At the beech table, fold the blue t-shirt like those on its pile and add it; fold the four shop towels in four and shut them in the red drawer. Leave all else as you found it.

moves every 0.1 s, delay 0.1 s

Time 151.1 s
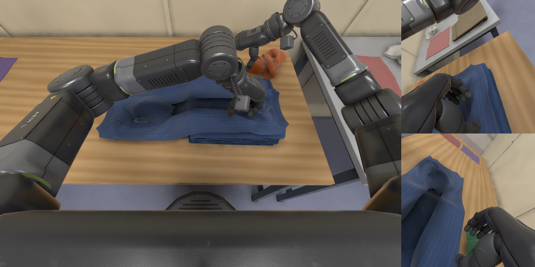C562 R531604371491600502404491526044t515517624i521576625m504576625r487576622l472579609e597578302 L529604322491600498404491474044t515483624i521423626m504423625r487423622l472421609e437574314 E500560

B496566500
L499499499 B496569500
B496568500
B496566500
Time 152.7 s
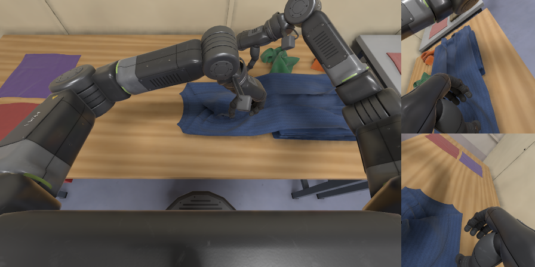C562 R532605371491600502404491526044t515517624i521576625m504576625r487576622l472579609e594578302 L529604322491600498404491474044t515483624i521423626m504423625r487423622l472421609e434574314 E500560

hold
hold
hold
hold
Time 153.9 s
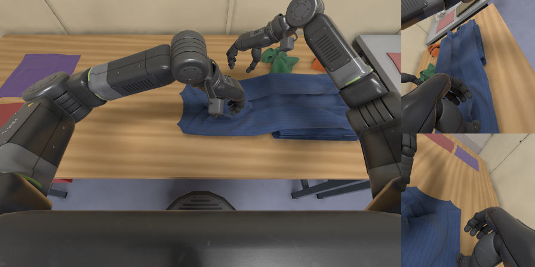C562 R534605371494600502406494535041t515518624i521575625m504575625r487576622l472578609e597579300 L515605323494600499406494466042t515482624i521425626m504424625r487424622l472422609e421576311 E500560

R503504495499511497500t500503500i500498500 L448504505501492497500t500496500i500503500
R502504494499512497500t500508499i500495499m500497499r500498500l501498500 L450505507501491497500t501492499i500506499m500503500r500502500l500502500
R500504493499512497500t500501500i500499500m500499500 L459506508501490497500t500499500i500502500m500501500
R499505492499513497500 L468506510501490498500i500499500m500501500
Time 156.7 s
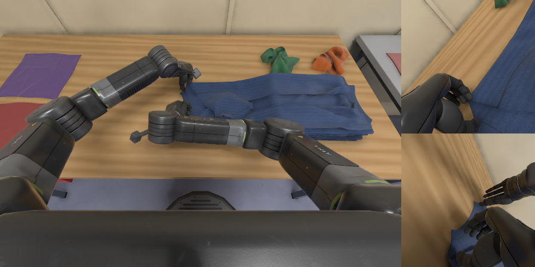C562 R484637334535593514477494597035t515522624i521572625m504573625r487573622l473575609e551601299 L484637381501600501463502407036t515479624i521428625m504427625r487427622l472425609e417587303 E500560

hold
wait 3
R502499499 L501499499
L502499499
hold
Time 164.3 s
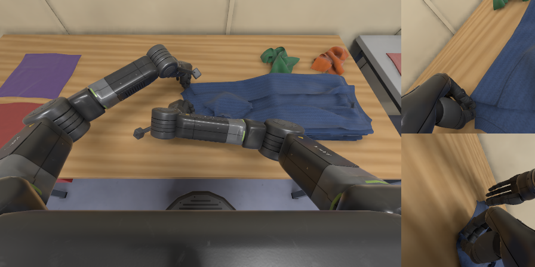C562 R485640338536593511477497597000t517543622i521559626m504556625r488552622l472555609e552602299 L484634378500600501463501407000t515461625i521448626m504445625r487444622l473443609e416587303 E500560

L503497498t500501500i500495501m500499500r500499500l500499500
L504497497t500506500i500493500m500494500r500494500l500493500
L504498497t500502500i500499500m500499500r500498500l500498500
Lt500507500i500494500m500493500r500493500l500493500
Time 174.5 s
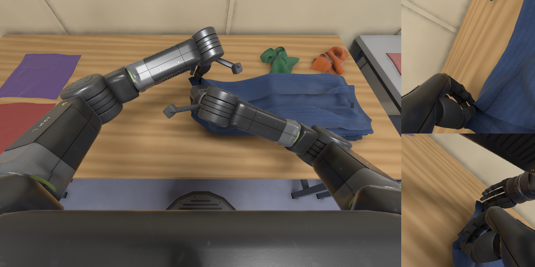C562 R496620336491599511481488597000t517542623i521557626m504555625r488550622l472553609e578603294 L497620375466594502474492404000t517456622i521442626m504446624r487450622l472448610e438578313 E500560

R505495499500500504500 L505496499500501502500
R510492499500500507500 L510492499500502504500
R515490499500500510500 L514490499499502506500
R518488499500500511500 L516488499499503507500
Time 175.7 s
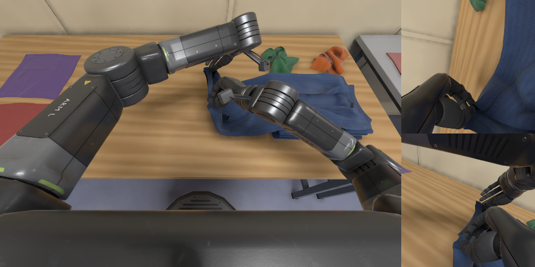C562 R510609336456589511487482597000t517542623i521557626m504555625r488550622l472553609e601602279 L511610375446584503468483407000t517456622i521442626m504446624r487450622l472448610e457564316 E500560

R499498499500500501500
R499498499 L499498499
hold
hold
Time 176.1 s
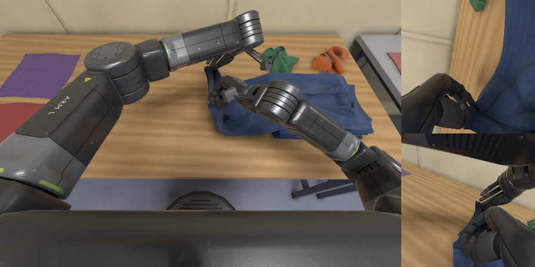C562 R511608336455589510487482597000t517542623i521557626m504555625r488550622l472553609e603601278 L511610375446584503468483407000t517456622i521442626m504446624r487450622l472448610e459562316 E500560

hold
hold
L498499499
hold
L498499499
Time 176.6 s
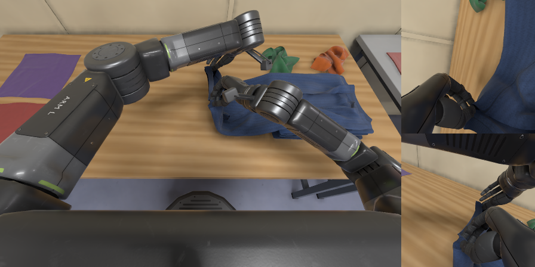C562 R511608336455589511487482597000t517542623i521557626m504555625r488550622l472553609e603601278 L511609375446584503468483407000t517456622i521442626m504446624r487450622l472448610e458562316 E500560

hold
hold
B500498500
B500491500
B500482500
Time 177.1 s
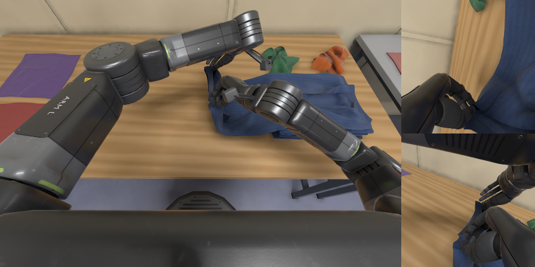C562 R511608336455589511487482597000t517542623i521557626m504555625r488550622l472553609e603601278 L511610375446584503468483407000t517456622i521442626m504446624r487450622l472448610e459562316 E500560

B500472500
B500463500
B500456500
B500450500
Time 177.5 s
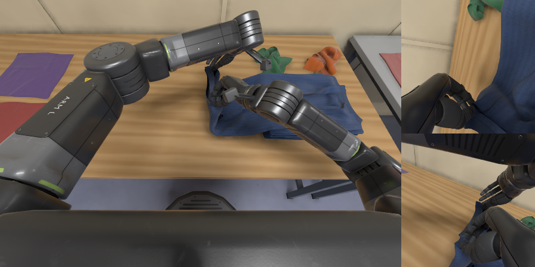C562 R511608336455589511487482597000t517542623i521557626m504555625r488550622l472553609e604601277 L512610375446584503468483407000t517456622i521442626m504446624r487450622l472448610e460562316 E500560

B500445500
B500442500
B500441500
B500442500
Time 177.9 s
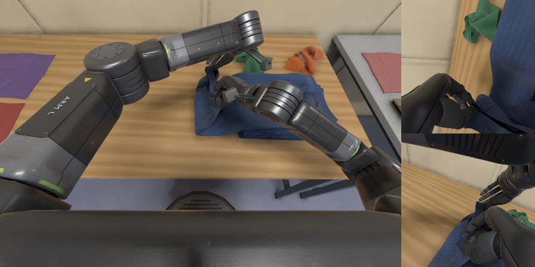C562 R511608336455589511487482597000t517542623i521557626m504555625r488550622l472553609e603601277 L511610375446584503468483407000t517456622i521442626m504446624r487450622l472448610e459562316 E500560

B500443500
B500446500
B500452500
B500458500
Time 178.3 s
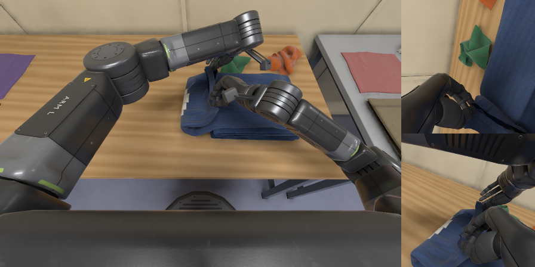C562 R511608336455589511487482597000t517542623i521557626m504555625r488550622l472553609e602601278 L511610375445584503468483407000t517456622i521442626m504446624r487450622l472448610e457562316 E500560

B500465500
B500474500
Rt500506498i499493498 B500484500
B500493500
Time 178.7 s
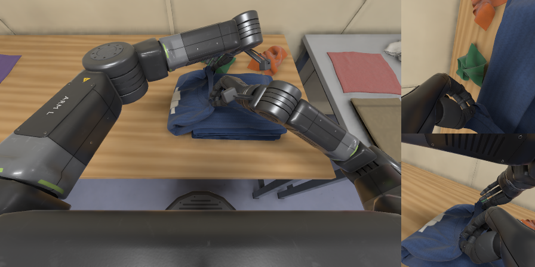C562 R510608336455589511487482597000t516542623i522557626m504554624r488550622l472553609e601601278 L510610375445584503468483407000t517456623i521442626m504447624r487450622l472448610e456562316 E500560

hold
hold
hold
hold
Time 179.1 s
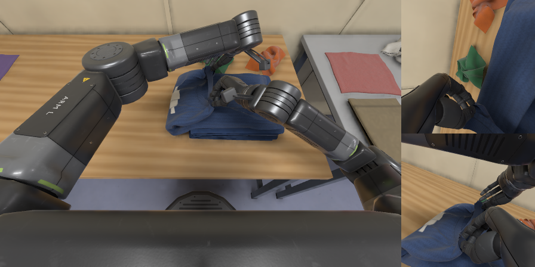C562 R510608336455589511487482597000t516542623i521557626m504554624r488550622l472553609e603601278 L510610375446584503468483407000t517456623i521442626m504447624r487450622l472448610e458562316 E500560

hold
Rl501499500
hold
hold
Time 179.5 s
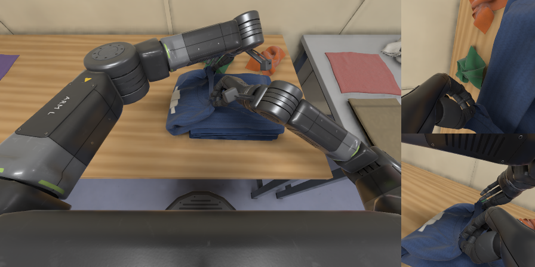C562 R511608336455589511487482597000t516542623i521557626m504554624r488550622l472553609e603601277 L511610375445584503468483407000t517456623i521442626m504447624r487450622l472448610e458562316 E500560

hold
R502496499 L502496498
R504493498500500501500 L504493498499501500500
R507489498500500502500 L507488498498502500500e506489500
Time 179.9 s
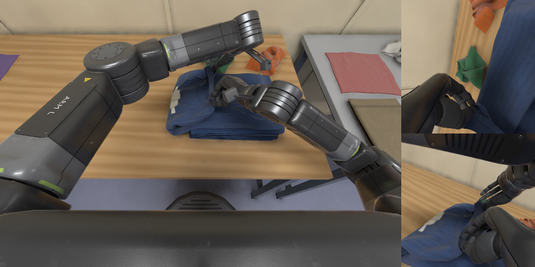C562 R511608336455589510487482597000t516542623i521557626m504554624r488550622l473552609e603601277 L511609375446584503468483407000t517456623i521442626m504447624r487450622l472448610e459562316 E500560

R509487497500500503500 L508485498498503500500e507483501
R510485497501500503500 L509484498498503500500e508484500
R509485497500500503500 L509485497498503500500
R507487498500500503500 L507488497
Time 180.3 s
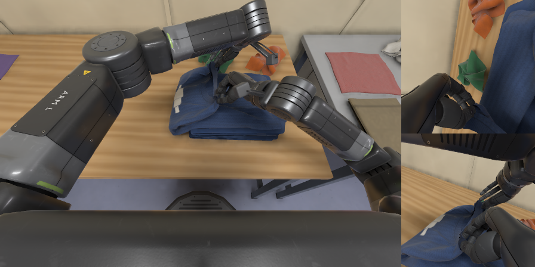C562 R514604335452587511488481597000t516542623i521557626m504554624r488550622l473552609e607598276 L514605375445584503465480408000t517456623i521442626m504447624r487450622l472448610e461556316 E500560

R505490499 L505490498499502500500
L502494499
R500497499
hold
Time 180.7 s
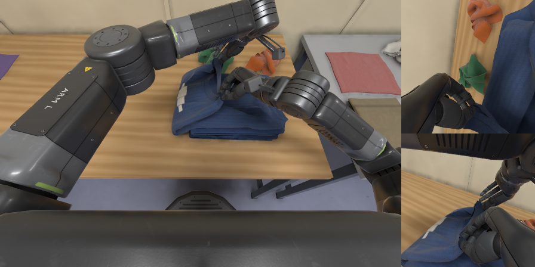C562 R517599335449586511488481597000t516542623i521557626m504554624r488550622l473552609e609596275 L517601374445584503462478410000t517456623i521442626m504447624r487450622l472448610e463554316 E500560

hold
hold
B500494500
B500483500
B499471500
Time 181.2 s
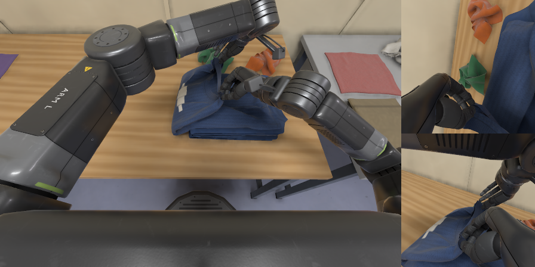C562 R518599335450586511488481597000t516542623i521557626m504554624r488550622l473552609e610596275 L518601374446584503462479410000t517456623i521442626m504447624r487450622l472448610e464554316 E500560

R505500499500500501500 B499460500
B499452500
B499448500
B499448500
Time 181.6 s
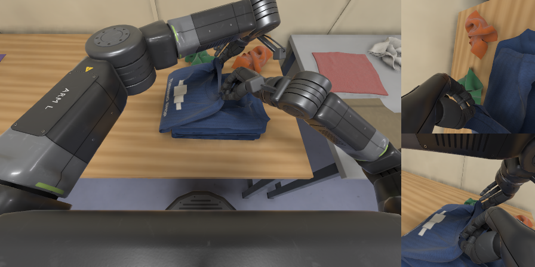C562 R518599335449585511488481597000t516542623i521557626m504554624r488550622l473552609e608596275 L518601374445584503462478410000t517456623i521442626m504447624r487450622l472448610e461554316 E500560

B499453500
B499459500
B500469500
B500480500
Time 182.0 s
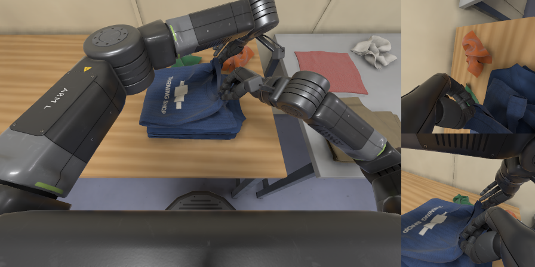C562 R516600335449585511488481597000t516542623i521557626m504554624r488550622l473552609e606596275 L516601374445584503462478410000t517456623i521442626m504447624r487450622l472448610e460554316 E500560

hold
hold
hold
hold
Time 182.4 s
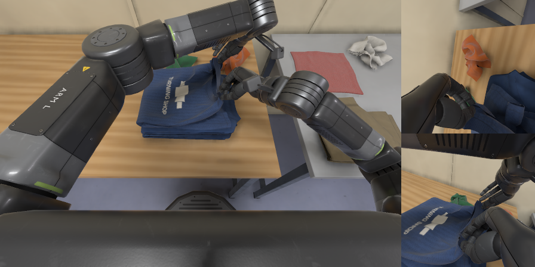C562 R516599335449585511488481597000t516542623i521557626m504554624r488550622l473552609e609596275 L516601374446584503462478410000t517456623i521442626m504447624r487450622l472448610e462554316 E500560

R503499499
hold
hold
hold
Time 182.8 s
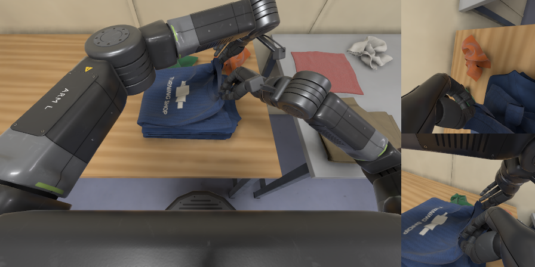C562 R517599335449585511488481597000t516542623i521557626m504554624r488550622l473552609e609596275 L517601374445584503462478410000t517456623i521442626m504447624r487450622l472448610e463554316 E500560

R498499499 L498499499
R500500499 L500500499
R503502499500500501500 L503501498
R506505498500500503500 L506504498500501501500
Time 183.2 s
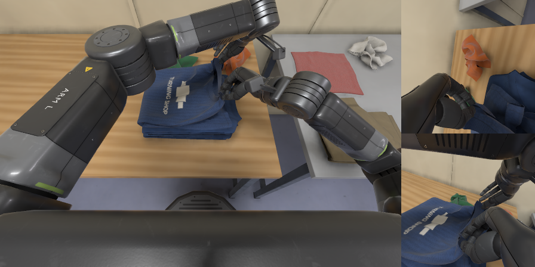C562 R518600335449585511488481597000t516542623i521557626m504554624r488550622l473552609e610596275 L518601374445584503462478410000t517456623i521442626m504447624r487450622l472448610e464554316 E500560

R508507498500500504500 L507507499499501502500
R509510498500500505500 L508510499499501502500
R510512498500500506500 L509511499499501502500
R510513498500500506500 L509512499500501502500
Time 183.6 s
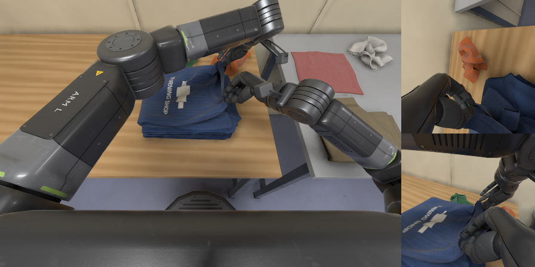C562 R521603334444582510489480597000t516542623i521557626m504554624r488550622l473552609e614596269 L521605374443582502462476411000t517456623i521442626m504447624r487450622l472448610e468556314 E500560

R509513499501501506500 L508512499500501502500
R506513498 L507513498500501501500
R506513498500500502500 L506513499
R505513499 L505513499
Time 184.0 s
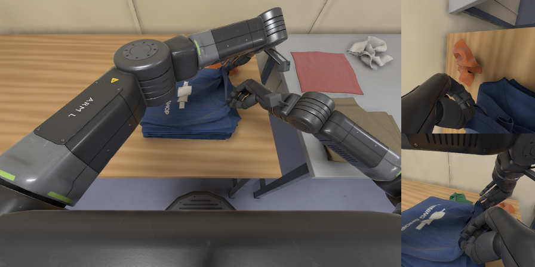C562 R524609334439578511491479597000t516542623i521557626m504554624r488550622l473552609e617596260 L524610374441581503461475411000t517456623i521442626m504447624r487450622l472448610e474558312 E500560

R504514499500500501500 L505513499
R503513499 L504514499
R503511499 L503512499
R501507499 L502507499
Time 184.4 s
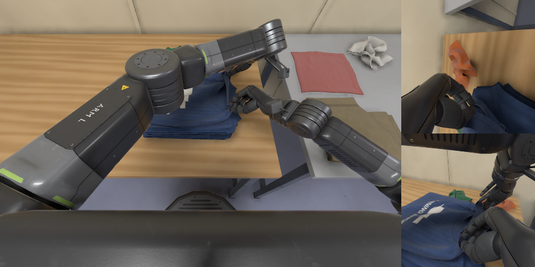C562 R526614334437577511491479597000t515542623i521557626m504554624r488550622l473552609e619596256 L526616374441581503461475411000t517456623i521442626m504447624r487450622l472448610e478561310 E500560

R500505499 L500504499
L499502499
hold
hold
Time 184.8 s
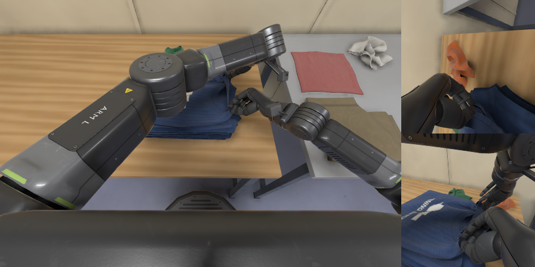C562 R527617334437577511491479597000t515542623i521557626m504554624r488550622l473552609e619596255 L527618374441581503461475411000t516456623i521442626m504447624r487450622l472448610e479562309 E500560

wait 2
R498499499
R498499498t500504499i500494498r500501500l499502500 L499498500t500489495i500512496m500502499r500499500l500499500
Rt500497501i500498499m500503501r500506500l499506500 L499498500500500499500t499500499i500505498m500498500r500494500l500495500
R499499497t500493501i500502499m500506501r500508500l500507500 L499498500500500498500t499509502i500499499m500494501r500492500l500492500
R500499497i500501499m500504501l500507500 L499499501500500497500t499508502i500499499m500495501r500493500l500494500
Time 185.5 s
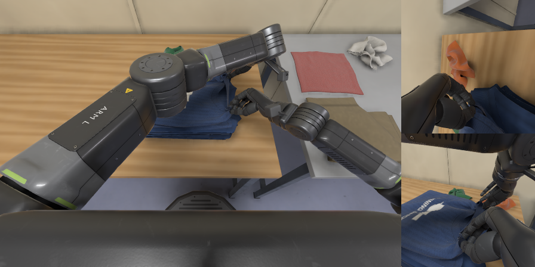C562 R526617334438577511491479597000t515541623i521557626m504554624r488552622l472554609e619596255 L527618374442581503461475411000t516457623i521443626m504446624r487448622l472447610e479562309 E500560

R500499496t500489501i500507500m500507501r500508500l500507500 L499499502500500497500t499513502i500492500m499490501r500491500l500492500
R500499496t500496500i500503500m500502500r500504500l500504500 L499499502500500497500t499505500i500497500m499497500r500496500l500496500
R501499495t500493500i500507500m500507500r500508500l500508500 L500498502500500496500t500507500i500493500m500493500r500492500l500492500
R502499495t500499500i500501500m500502500r500502500l500503500 L500498502500500496500t500501500i500498500m500499500r500498500l500497500
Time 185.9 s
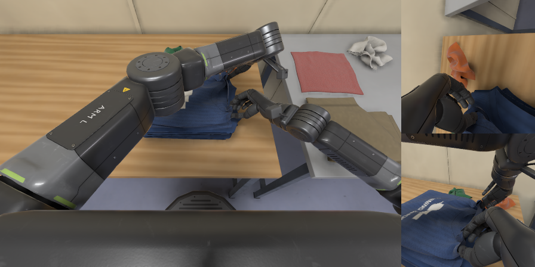C562 R527617333438577511491479597014t515532624i521561625m504561625r488561622l472562609e619596254 L527618375445583503460476412014t515468625i521439625m504438625r487439622l472438610e478563309 E500560

R502499495t500494500i500506500m500507500r500507500l500508500 L501499503500500496500t500507500i500493500m500494500r500493500l500492500
R502499495500500499500t500498500i500502500m500502500r500502500l500502500 L502499503500500496500t500502500i500498500m500498500r500498500l501497500
R504499494500500497500t500493500i500507500m500507500r500507500l500507500 L503498503500500495500t500507500i500493500m500493500r500493500l501493500
R506498494500500495500t500498500i500502500m500502500r500502500l500501500 L505497503500501492500t500502500i500498500m500498500r500498500l500498500
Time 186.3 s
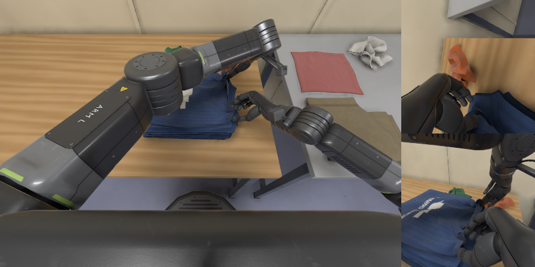C562 R528617331438577511491479597025t515527624i521567625m504567625r487568622l472570609e621595253 L528618377450586503459479412025t515473624i521433625m504433625r487432622l472430610e477563310 E500560

R511495494500500492500t500493500i500506500m500507500r500506500l500506500 L508495504500500488500t500507500i500493500m500493500r500493500l500493500
R514491495500500489500t500493500i500506500m500507500r500506500l500507500 L510492504500500486500t500507500i500494500m500494500r500494500l500494500
R515489496500500487500m500506500 L507490502500500486500e484497507
R513489498500500487500 L501489500500500488500e478495509
